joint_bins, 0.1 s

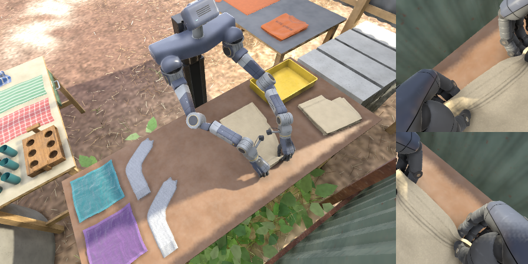R joints 2 70 -57 29 54 -50 11, 728 -39 815, -5 14 -99, 97 22 -2, 0, tips 17 46 120, 21 59 124, 4 59 122, -12 61 122, -28 61 109. L joints 12 66 -57 38 52 -51 10, 724 100 815, -3 -14 -99, -98 19 0, 3, tips 17 -44 120, 21 -61 124, 4 -63 124, -13 -61 122, -28 -62 110. Torso joints 520. Base. Camera 981 -501 1959, -50 21 -84, 52 85 -9

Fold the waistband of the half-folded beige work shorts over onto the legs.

129 128 128 129 128 128 128 0 128 128 128 128 128 128 128 128 128 128 127 128 128 127 128 129 128 128 129 128 128 129 0 128 127 128 128 129 128 129 129 128 128 128 128 128 128 128 128 128 128 128
